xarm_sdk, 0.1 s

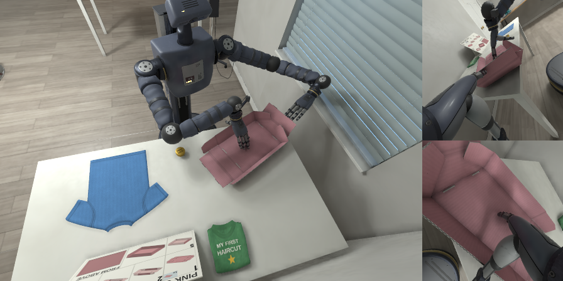R 454 67 807, -29 -8 -95, 93 22 -30, 96, tips 21 -32 114, 25 134 107, 5 150 106, -16 135 107, -37 121 88. L 530 411 845, 4 -26 -97, -16 95 -26, 96, tips 16 31 114, 25 -138 103, 4 -144 111, -17 -139 104, -37 -122 87. Base. Camera 856 -403 1677, -42 32 -85, 54 84 5
right.set_servo_cartesian([453.7, 67.3, 807.0, -162.3, 0.3, 103.5])
right.set_gripper_position(850)
right.move_thumb(21.5, -31.5, 113.9)
right.move_index(24.6, 134.1, 107.2)
right.move_middle(4.7, 149.9, 106.2)
right.move_ring(-15.7, 135.1, 106.9)
right.move_little(-36.5, 121.3, 87.9)
left.set_servo_cartesian([530.1, 411.1, 845.2, -165.0, -0.1, -170.4])
left.set_gripper_position(850)
left.move_thumb(15.8, 30.7, 114.2)
left.move_index(25.2, -138.3, 103.2)
left.move_middle(4.5, -143.6, 110.6)
left.move_ring(-16.5, -138.6, 104.0)
left.move_little(-37.1, -121.9, 86.9)
base.move(0.0, 0.0, 0.0)

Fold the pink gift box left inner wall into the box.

right.set_servo_cartesian([452.4, 67.4, 805.9, -161.4, 0.2, 103.6])
right.set_gripper_position(847)
right.move_thumb(21.8, -31.9, 113.9)
right.move_index(24.5, 134.1, 107.1)
right.move_middle(5.8, 152.9, 101.6)
right.move_ring(-15.6, 135.3, 106.7)
right.move_little(-36.8, 122.1, 86.4)
left.set_servo_cartesian([530.1, 411.1, 845.4, -165.0, -0.1, -170.5])
left.move_thumb(15.8, 30.8, 114.1)
left.move_index(25.0, -138.0, 103.7)
left.move_middle(5.0, -143.8, 109.9)
left.move_ring(-16.5, -138.7, 103.9)
left.move_little(-37.4, -121.5, 87.3)
